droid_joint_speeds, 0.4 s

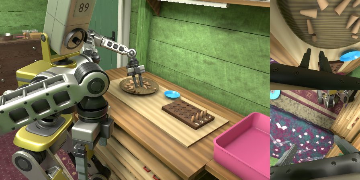R joints 160 75 -133 117 -65 106 -141, 318 -346 254, 0 0 -100, 0 100 0, 110. L joints 67 123 -84 115 -61 55 104, 263 482 82, 36 -28 -89, 82 56 15, 25. Torso joints 341. Base. Camera 487 -716 636, -18 88 -43, 97 23 6

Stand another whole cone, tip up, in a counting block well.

[0.00, 0.00, 0.00, 0.00, 0.00, 0.00, 0.00, 0.00, -0.17, 0.27, -0.11, -0.05, 0.02, -0.03, 0.50, 0.77, 0.000, 0.000, 0.000, 0.000]
